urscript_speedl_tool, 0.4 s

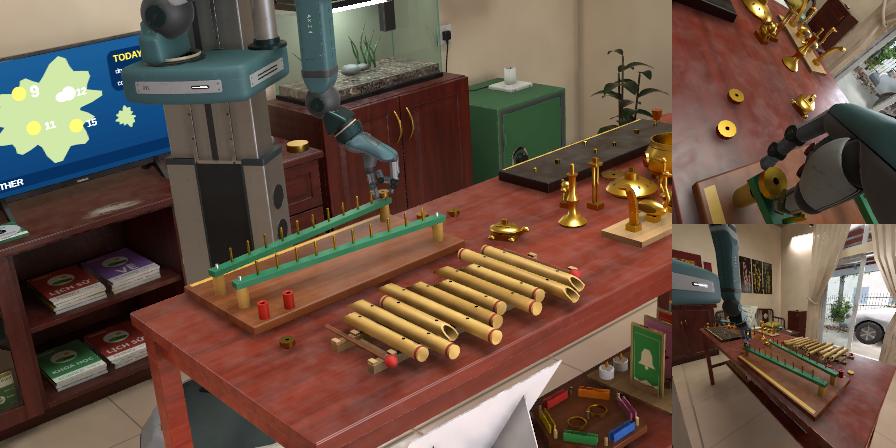R 37 679 1950, 0 100 0, 95 0 -32, 1, tips 0 35 125, 31 58 126, 7 44 73. Base. Camera 1551, -4 36 93, 100 10 0

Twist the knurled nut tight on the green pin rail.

speedl(in_tool([0.000, 0.000, 0.000, 0.00, 0.00, 0.00]), a=5)
rq_move(255)
set_thumb([0.015, -0.006, -0.002])
set_index([-0.008, 0.004, -0.003])
set_middle([0.000, 0.000, 0.000])
set_base([0.000, 0.000, 0.000])
